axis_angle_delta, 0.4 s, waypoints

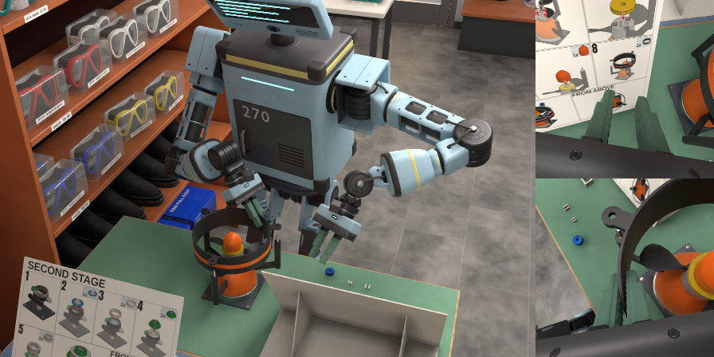R 338 108 181, 13 61 -78, 98 -22 -1, 6. L 411 326 202, 64 -18 -74, -25 -97 1, 24. Base. Camera 1529 845 1259, -71 -43 -56, -51 86 -1

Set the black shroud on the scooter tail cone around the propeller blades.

right position: 0.2 0.1 -2.0; rotation: -0.16 -0.99 0.03 0.3; gripper: 0.0
left position: 0.0 -0.1 0.0
base: -0.1 0.0 0.0
